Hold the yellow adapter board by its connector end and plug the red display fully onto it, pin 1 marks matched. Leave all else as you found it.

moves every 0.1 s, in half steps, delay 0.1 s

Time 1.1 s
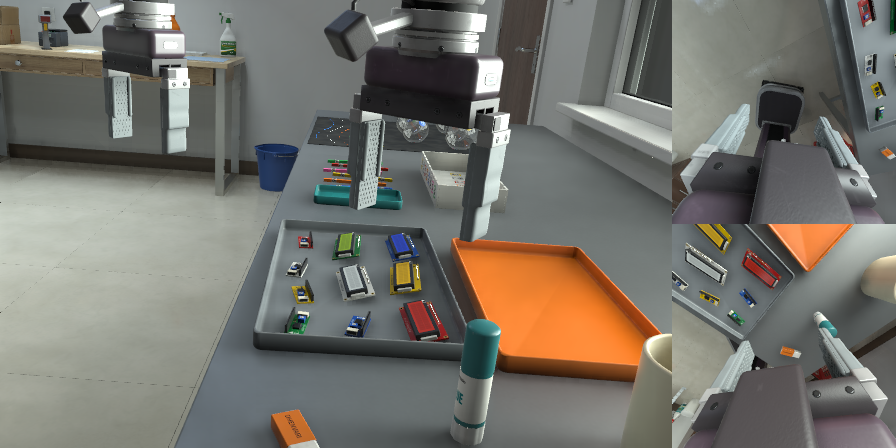C518 R515540371500600500578500438094e476427355 L443540437501600500578500438094e407427419

R497498499 L497498499
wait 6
R487502519500488500462 L507498501506504489460
R477506537500476500500 L517498503512508477460
R472508545500470500500 L519500504515510474460
R472510545500470500500 L520498506516510473477
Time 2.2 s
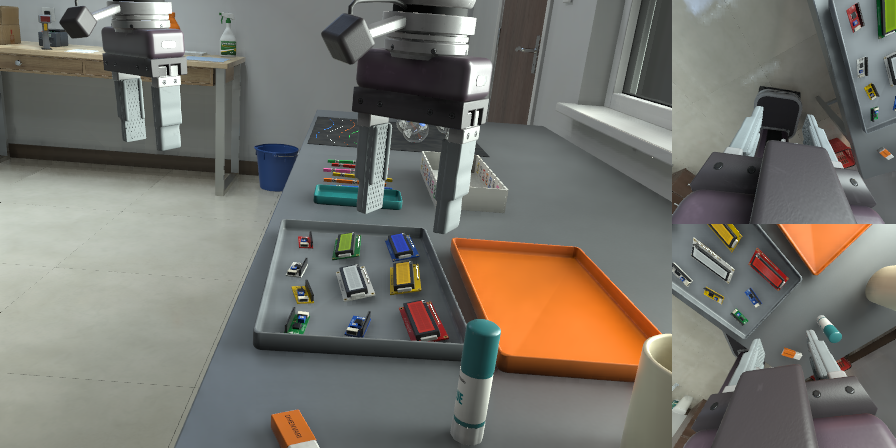C518 R513541375500600500583500444056e476427357 L445541438508600504576496436054e406426418

R472510545502470499500 L522498501514510472500
R468512551502464499500 L526498504517512470500
R459518566502456499500 L529496507525514463500
R455530575500448500500 L537494505529516457500
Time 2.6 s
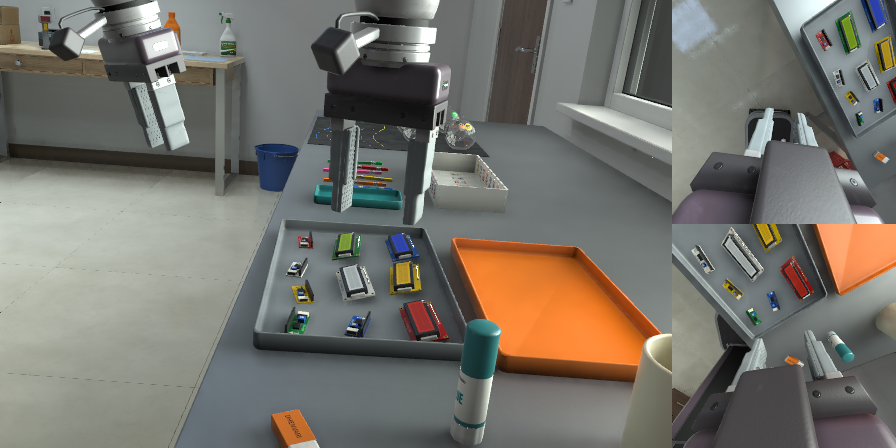C518 R506544387500600500595500469056e473430366 L452541439532594515568489428031e404426416

R453542578500446500500 L537494505530516454500
R459556571503450501500 L538492503529516452500
R466570557503458501500 L538490503531514451500
R476572539502468499500 L538490503534512452500
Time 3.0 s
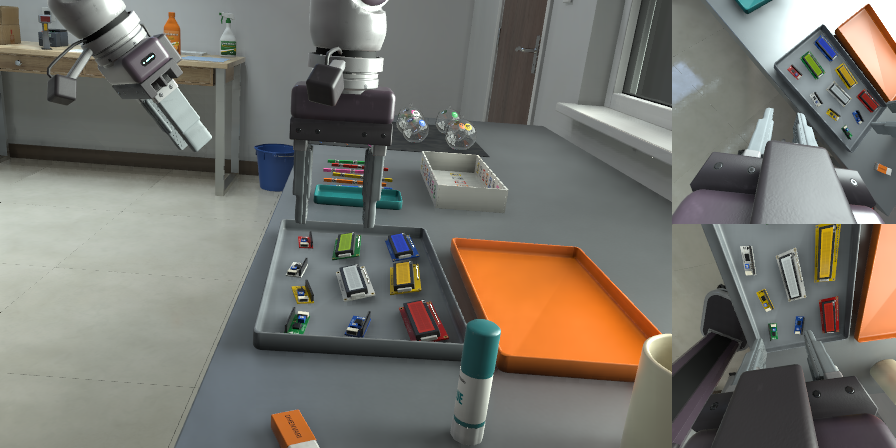C518 R499553400500600499600500502056e472436375 L459540440558577527557485419031e405430416

R486556522502478499500 L538490503534512454500
R491534510502488499500 L536488502534510454500
R495514504 L534488502535510451500
L531488501535508451500
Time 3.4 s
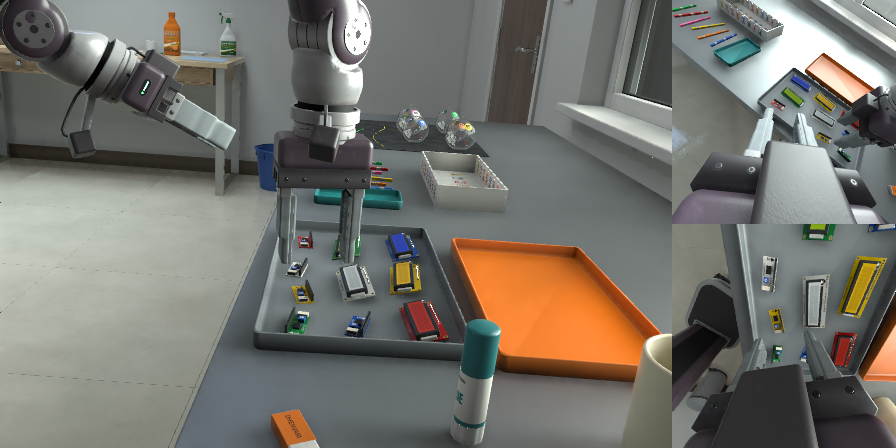C518 R495565406500600499598500519056e473445382 L467538441581546536545489412031e410443416

L529488500534508454500
L523490498529506461500
L517492499522504471500
L508494499514502483500
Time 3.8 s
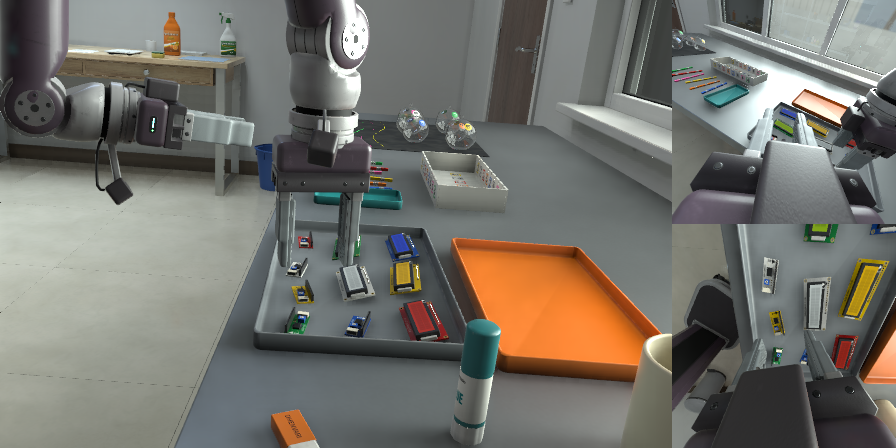C518 R495565406500600500598500519056e472446382 L474535441592510538538497408031e415462417

Le544518520
L499498498501502497500
Le594508539
Le542502516
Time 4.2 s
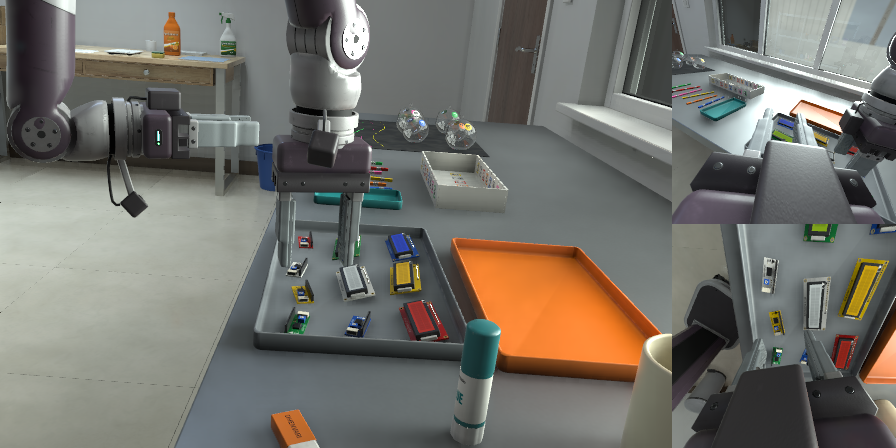C518 R495565406500600500598500519056e473446382 L475535441593501537537500407031e416467417

hold
Le541502514
L496498500
R497496497 Le541498514
Le541498514
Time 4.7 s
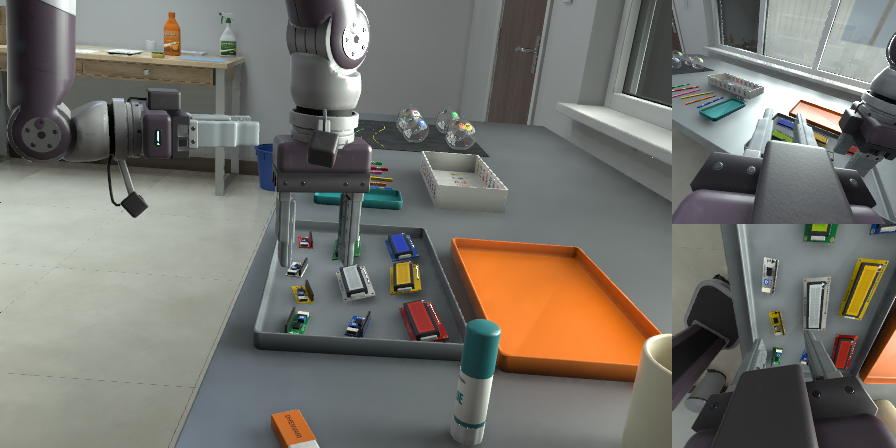C518 R495565406500600500598500519056e473446382 L475535441593500537537500407031e415467418

R497498499 Le543498514
Le543498514
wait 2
R497512499500500500460
R498526496500500500460
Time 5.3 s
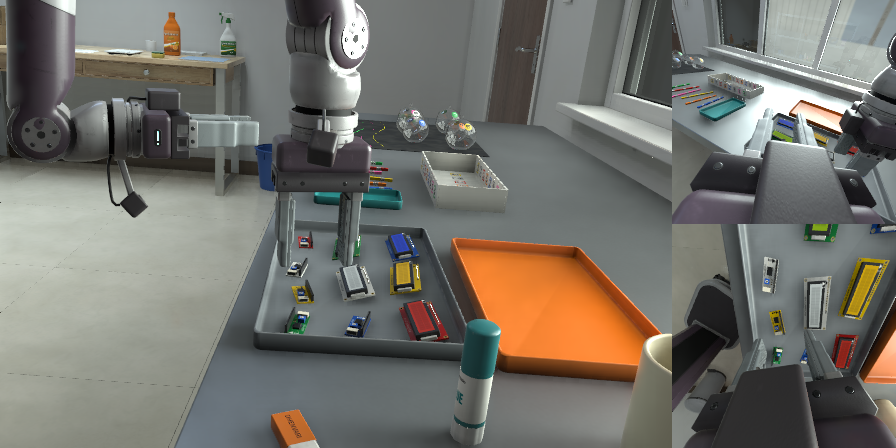C518 R495566406500600500598500519055e473446382 L475535441593500537537500407031e415467418

R498536496500500500461
R498538496
R497530499
R497518499
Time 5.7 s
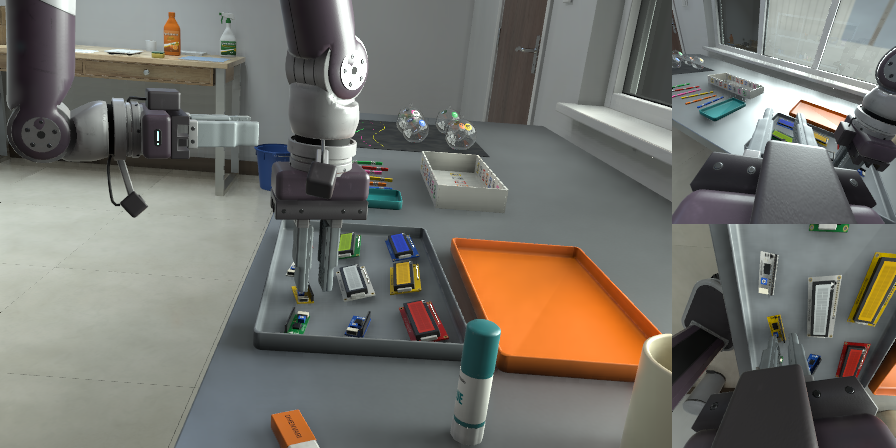C518 R495573406500600500598500519016e474452383 L475535441593500537537500407031e415467418

R497506499
hold
hold
R497498499500500500485
hold
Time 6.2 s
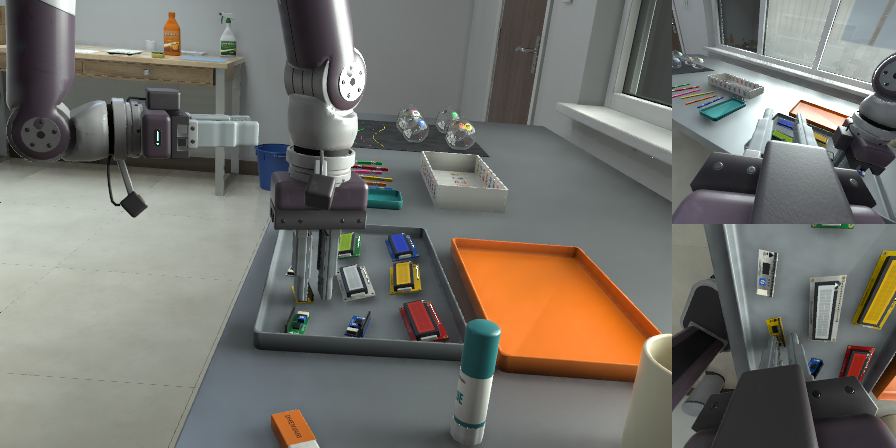C518 R495575406500600500598500519016e475454384 L475535441593500537537500407031e415467418

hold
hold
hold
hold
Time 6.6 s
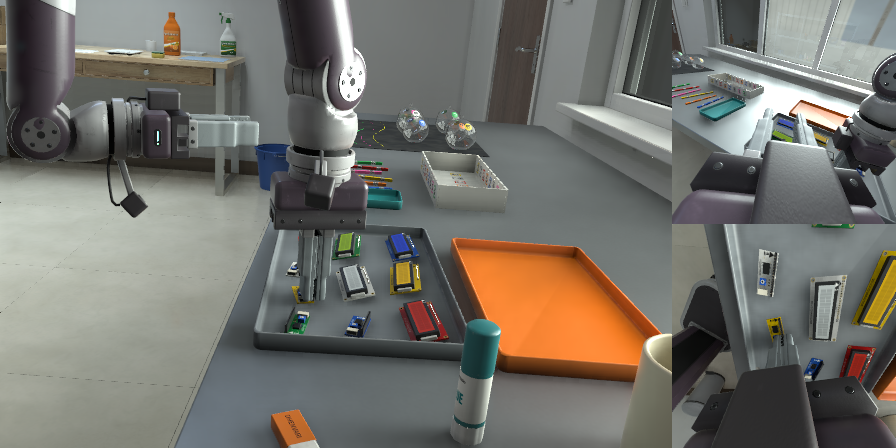C518 R495575406500600500598500519002e475454384 L475535441593500537537500407031e415467418

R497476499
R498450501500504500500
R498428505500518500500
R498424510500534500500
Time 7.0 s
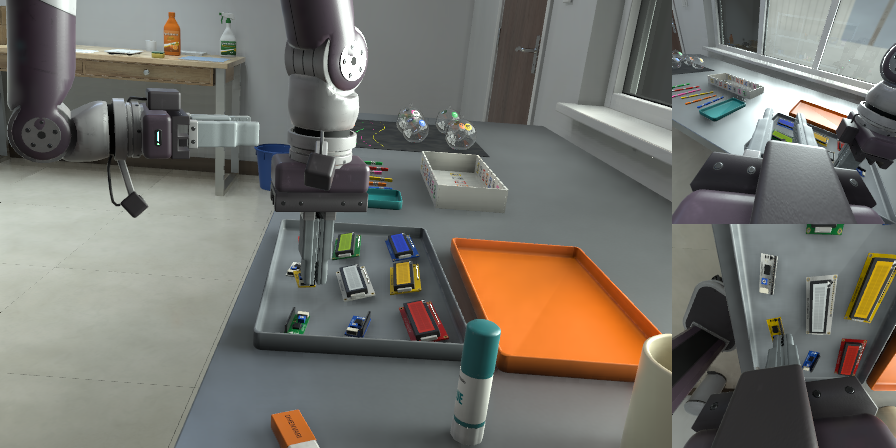C518 R495566406500600500599500514003e473447382 L475535441593500537537500407031e415467418

R498434516501544502500
R497448519501550502500 L497498499
R497458519498554501500
R497458519498554501500
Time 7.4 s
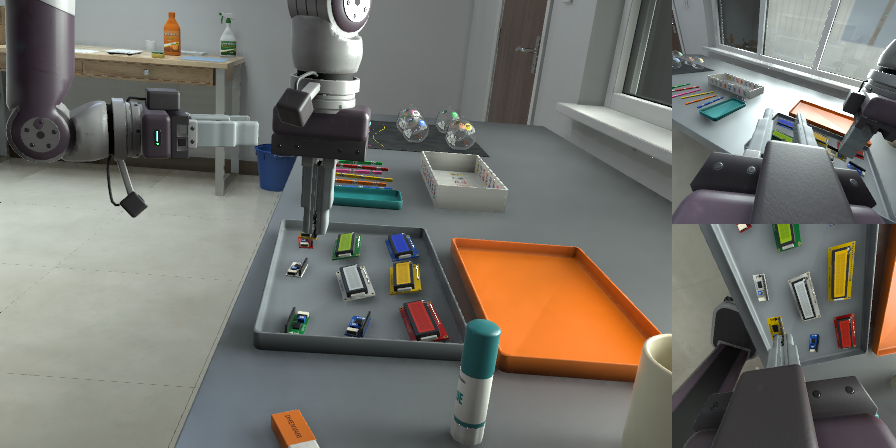C518 R495556409500600501599500484002e470440381 L475535441593500537537500407031e415467418

R499458518500554500500
R499458518500554500500
R497460519500552500500
R497460519500552500500
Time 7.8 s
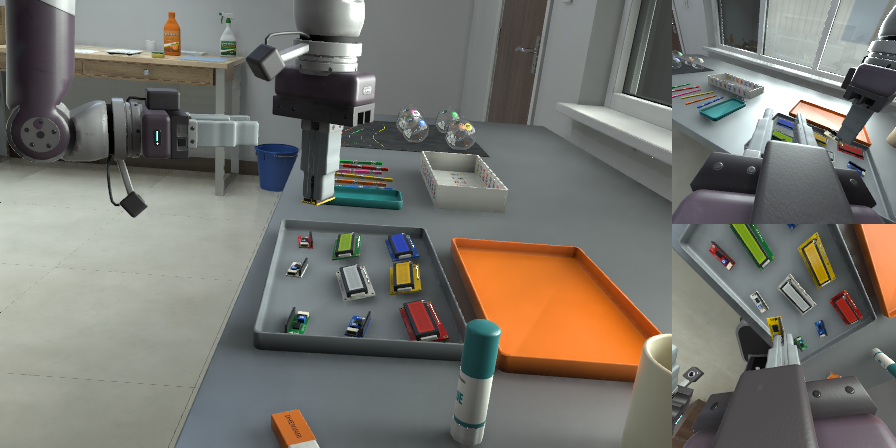C518 R495547414500600500582500443002e467434380 L475535441593500537537500407031e415467418

R497458519500554500500
R497460517500554500500 L500498496
R497458517500552500500 L506498473502506499500
R494460516501552502500 L514498448502512499500
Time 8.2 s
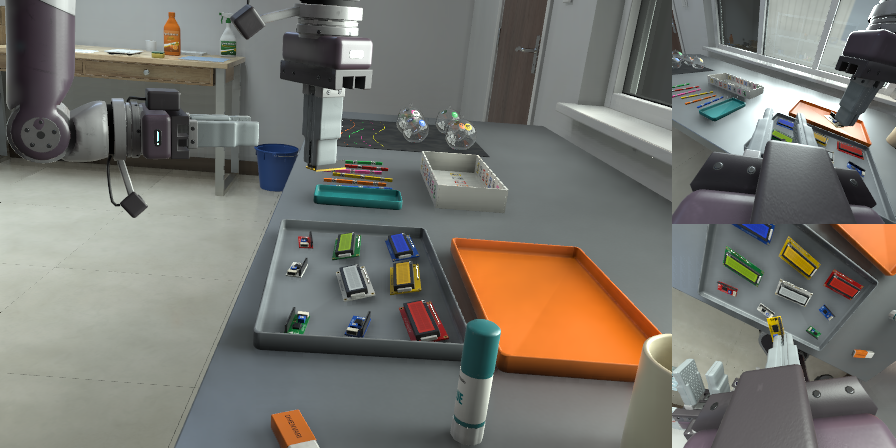C518 R495539417501600500558500419002e465431380 L475535440593500536536500407031e416467417

R488462512501550502500 L522498422500516500500
R479464507500546500500 L526498410500520500500
R471472500500534500500 L521498423500518500500
R470482496500522500500 L513498446500514500500
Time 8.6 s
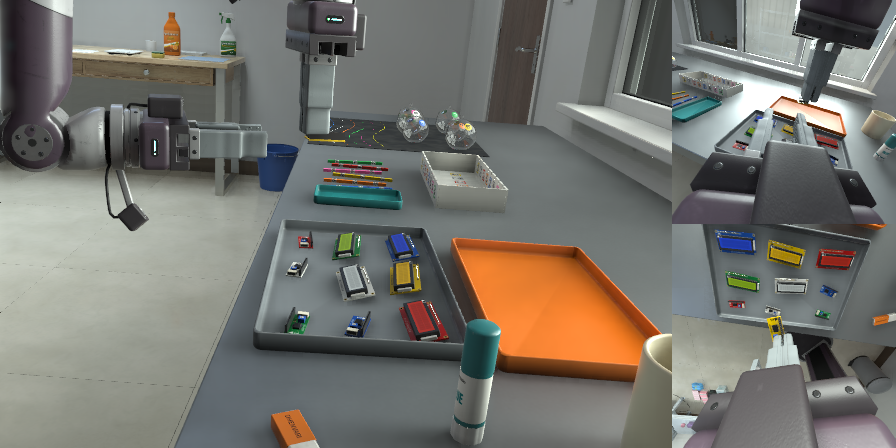C518 R492532420500600500527500404002e462427379 L480535425597500525525500403031e418467410

R479490496 L506498473
R491496500500504500500 L500498491
hold
hold
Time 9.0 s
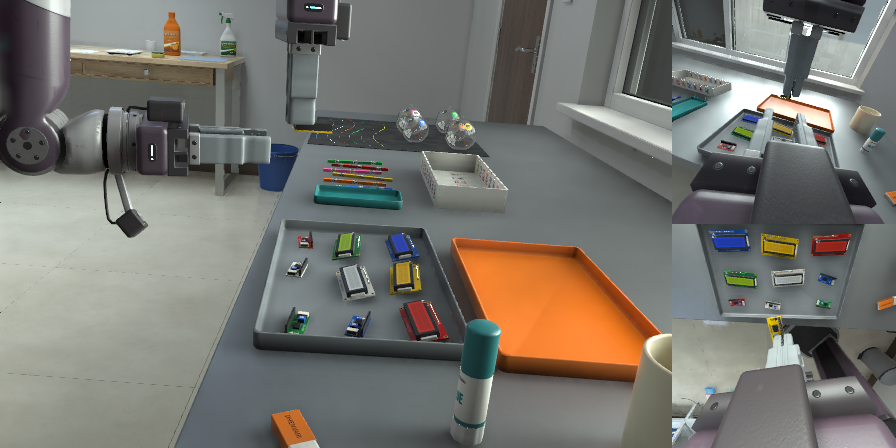C518 R489530419500600500520500402002e460425377 L482535419598500521521500402031e419467406

hold
hold
L511492504499500498500
R497498499 L526488508498498496500
L537490510
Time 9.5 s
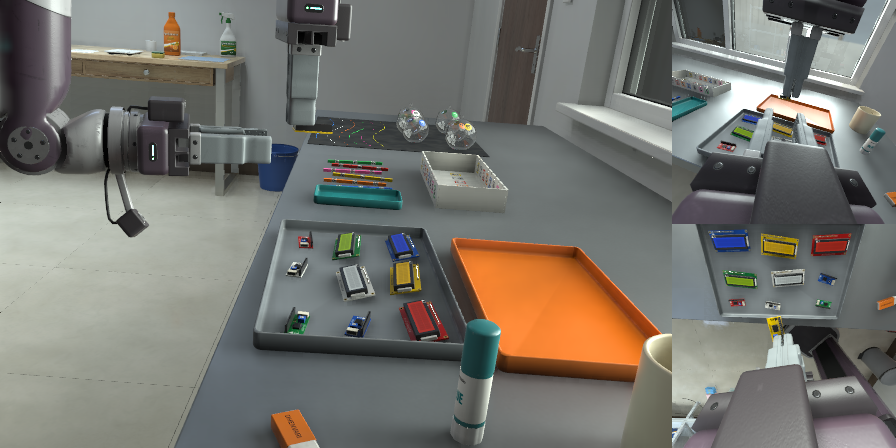C518 R489530419500600500520500402002e460425377 L483534420598500520520500402031e419467406

L541494508
L541494508
L534496507
L518498505
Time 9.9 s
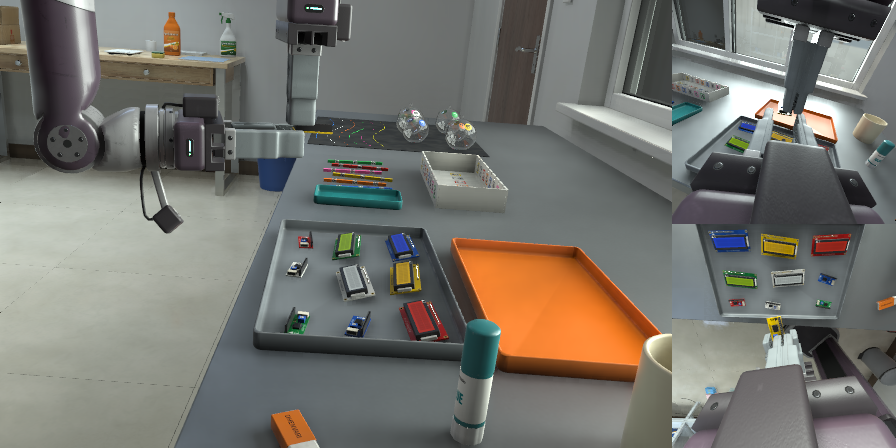C518 R489530419500600500520500402002e460425377 L492533422598498521521499402031e421467406

hold
L497498499
L497498499500500500469
hold
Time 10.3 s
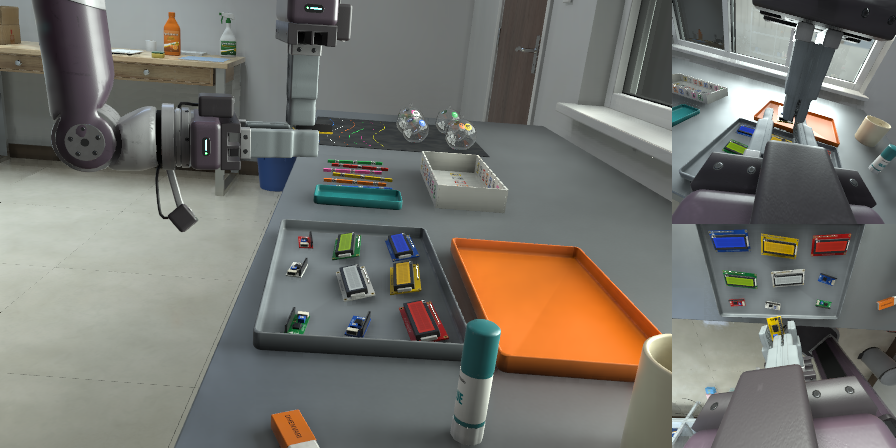C518 R489530419500600500520500402002e460425377 L494533423598499521521499402031e421467407

hold
hold
R497498499500500500540
R497498499500500500540
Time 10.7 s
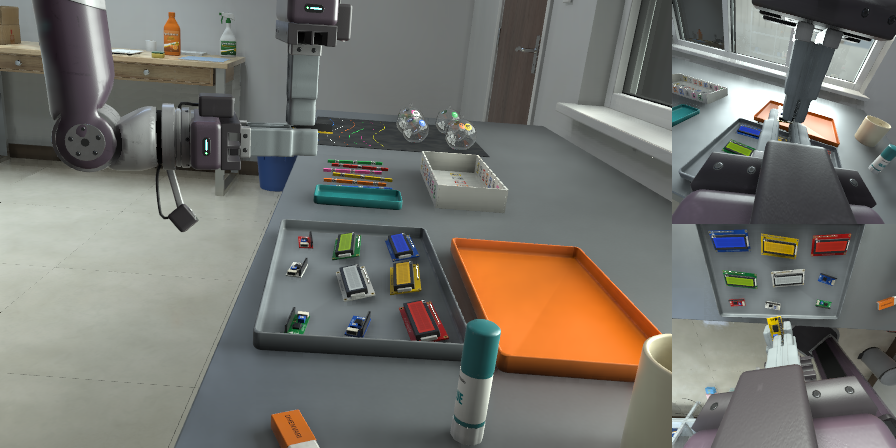C518 R489530419500600500520500402002e460425377 L494533423598499521521499402018e421467407

R497498499500500500540
R497498499500500500512
hold
hold
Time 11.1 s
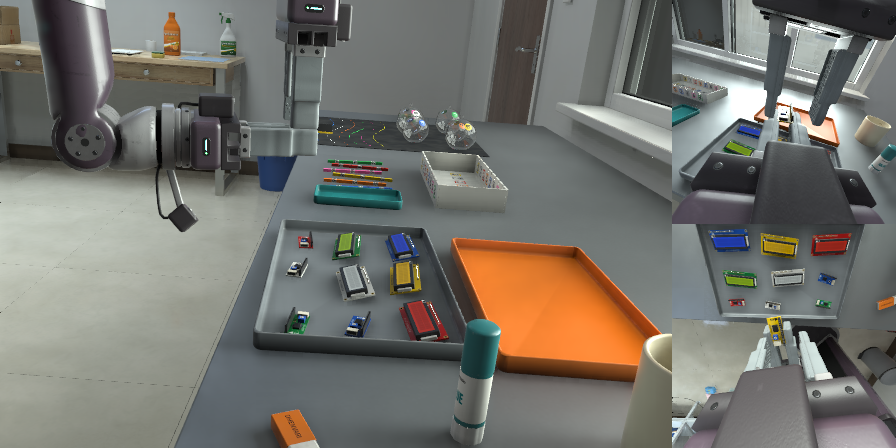C518 R489530419500600500520500402044e460425377 L494533423598499521521499402018e421467407

hold
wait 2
R518488486
R542480471500498500500
R560482458499486498500
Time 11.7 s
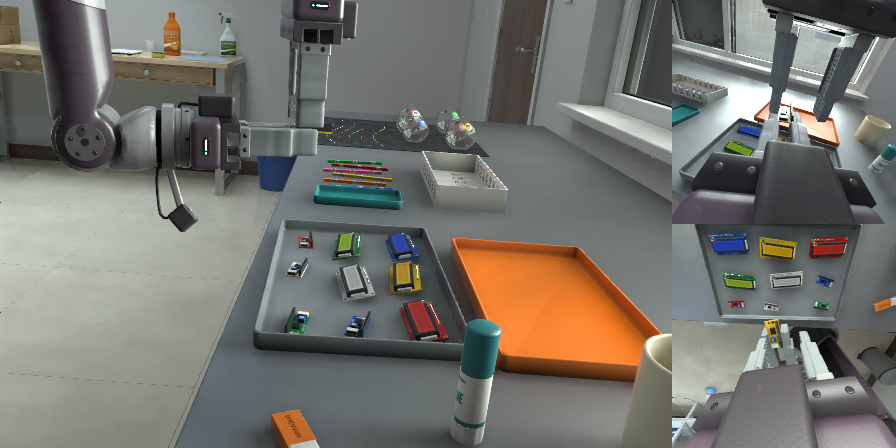C518 R492529417500600500520500402044e460424377 L494533423598499521521499402018e421467407

R567492453498472495500
R555510460494458492500
R540526471493448490500
R531532477494442487500
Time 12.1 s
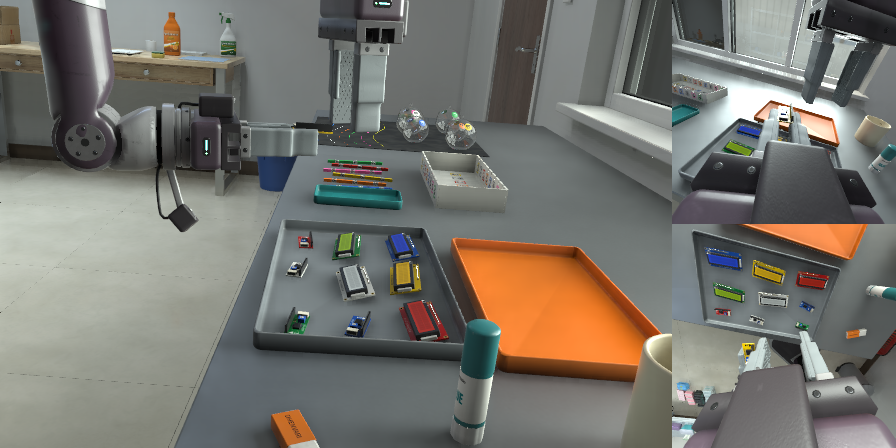C518 R504529409503600499542497409044e466424373 L494533422598499521521499402018e421467407

R528532479494442487500
R527534477495442489500
R530536478493442490500
R530538480493440490500
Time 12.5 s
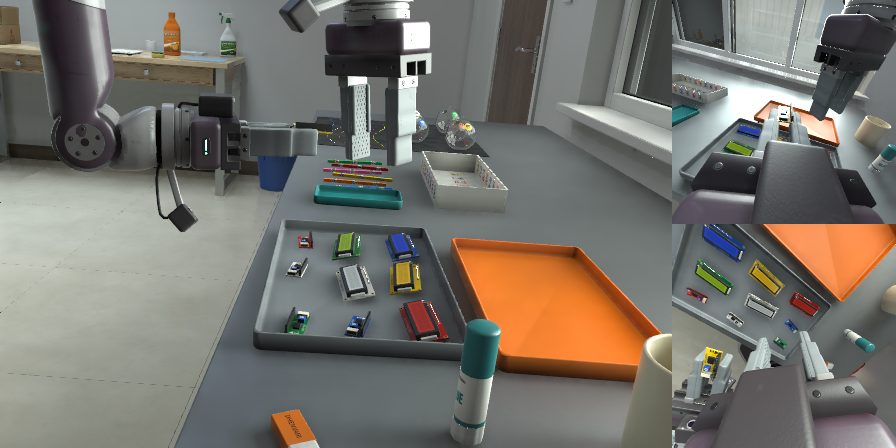C518 R511537404511599498575490434044e469428373 L494533422598499521521499402018e421467407

R529542481494440487500
R527550482494442487500
R526562480492442488500
R523578483491446489500
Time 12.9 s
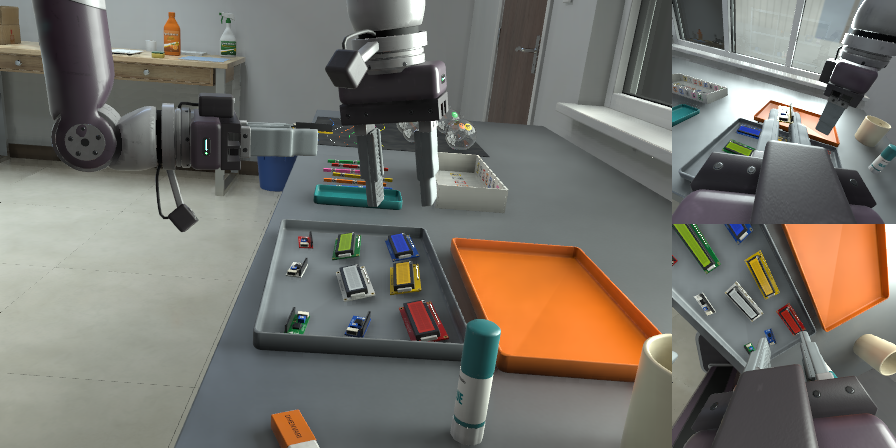C518 R517547400519598500594482471044e473433373 L494533422598499521521499402018e421467407

R520586487491452491500
R514574492494464492500
R506550495495476494500
R501524497498488495500
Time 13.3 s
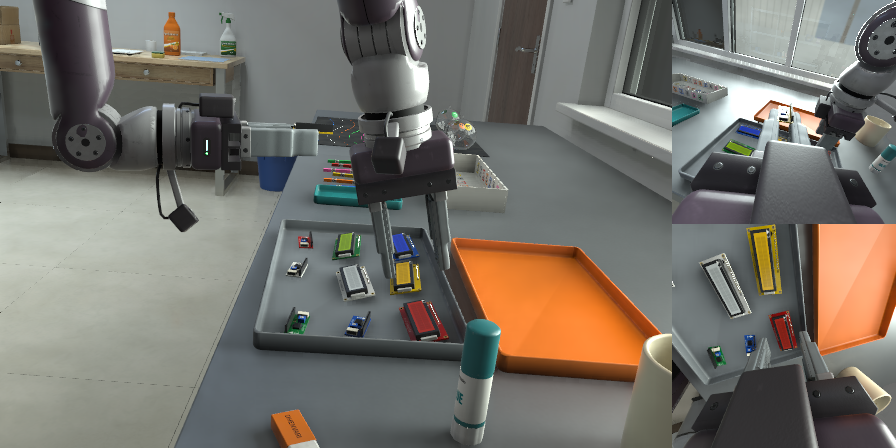C518 R521563397523597501597477502044e479445375 L494533423598499521521499402018e421467407

hold
hold
hold
hold
R499512503500500500487
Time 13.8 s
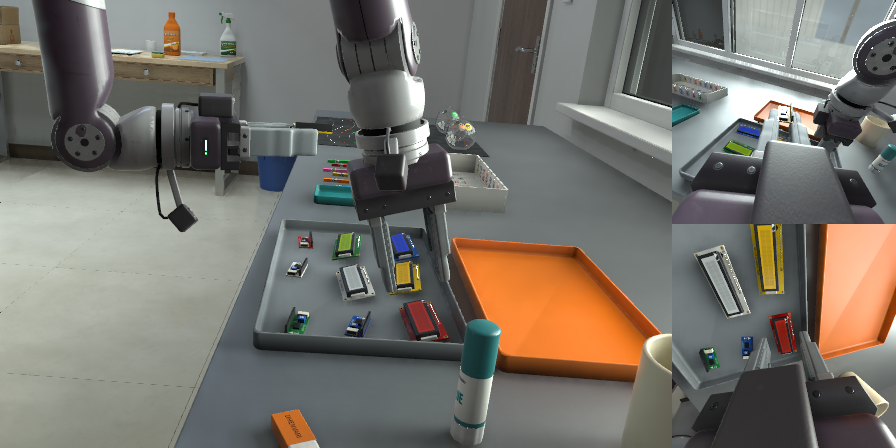C518 R521565397525597501597475505044e479448375 L494533422598499521521499402018e421467407

R501528502
R503536503500498500500
R505536502
R504528500
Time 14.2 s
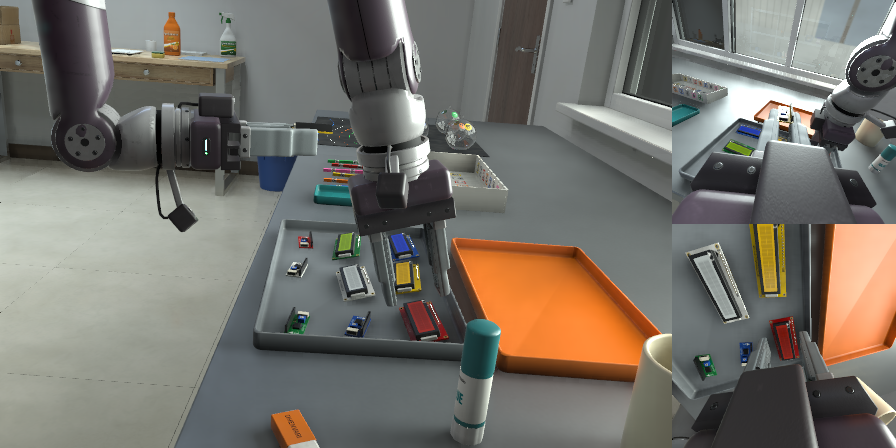C518 R522570398524597501597476506042e481453376 L494533423598499521521499402018e421467407

R502518499
R500506500
hold
hold
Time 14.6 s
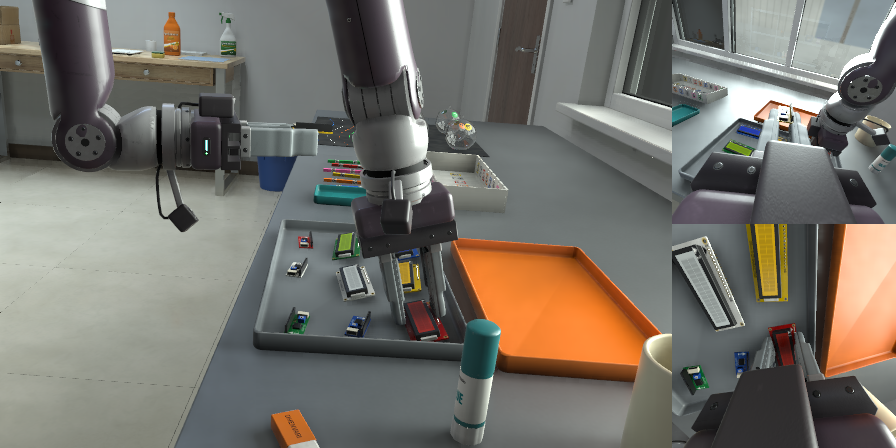C518 R523575398524597501597475506031e482457376 L494533422598499521521499402018e421467407

R497498499500500500469
hold
hold
hold
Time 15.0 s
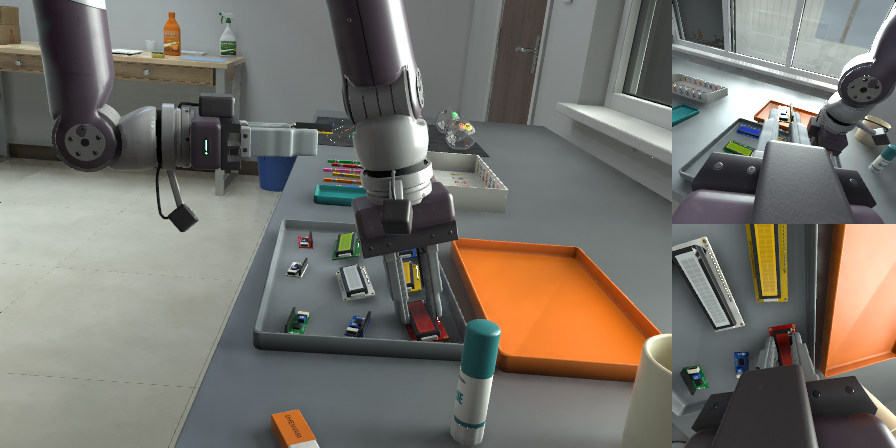C518 R523575398524597501597476506023e482457376 L494533423598499521521499402018e421467407

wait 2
R496474500
R494448501500504500500
R492422506503518501500
R484408509504532505500
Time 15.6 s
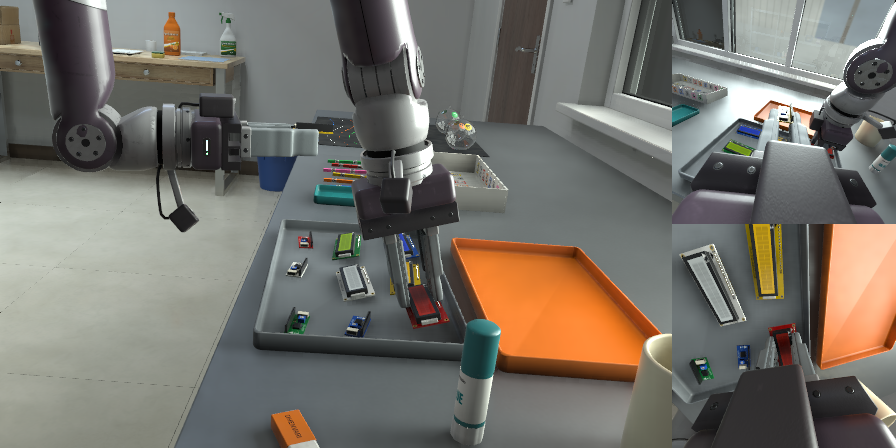C518 R522566398525597501597475501023e480450376 L494533422598499521521499402018e421467407

R478412514504544509500
R474424516505550511500
R475430518505554511500
R474432516507554510500
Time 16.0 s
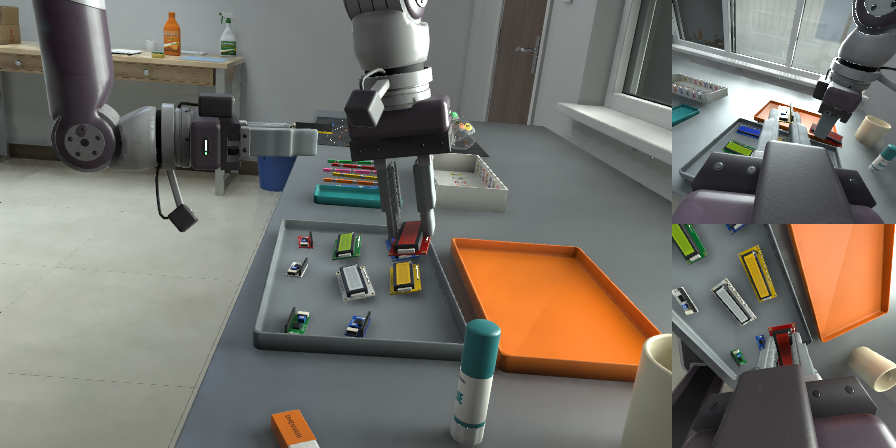C518 R519552401519598498594481472023e477440375 L494533423598499521521499402018e421467407

R475430518507554510500
R475430518507556510500
R475430518505556511500
R473432518505554511500
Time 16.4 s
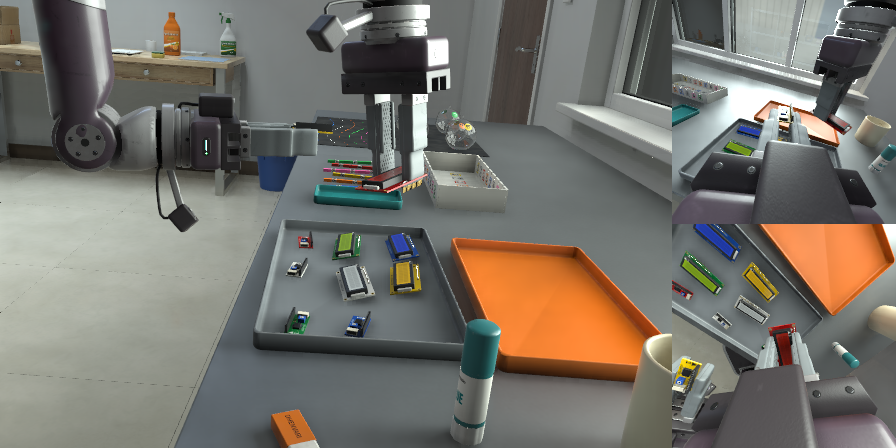C518 R514538404512599496576488437023e472431374 L494533422598499521521499402018e421467407

R470436522505554511500
R462440528504554509500
R451456542504550509500
R438474554503546507500
